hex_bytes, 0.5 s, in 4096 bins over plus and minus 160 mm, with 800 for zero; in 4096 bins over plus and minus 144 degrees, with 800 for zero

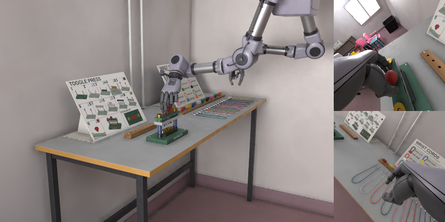R 403 313 2055, -3 99 -13, -97 0 25, 13, tips 15 27 125, 22 67 126, 5 43 74, -11 40 66, -27 38 59. L 2 356 1577, 0 100 2, 37 -1 93, 50, tips 15 -14 125, 23 -79 125, 5 -79 125, -11 -40 66, -27 -38 59. Base. Camera 496, 0 23 97, 100 0 0

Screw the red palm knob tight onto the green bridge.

800800800800800800DC58008008008008008008008008008008008008008008007F58038008068014C47A2800800800800800800800800800800800800800800800800800800
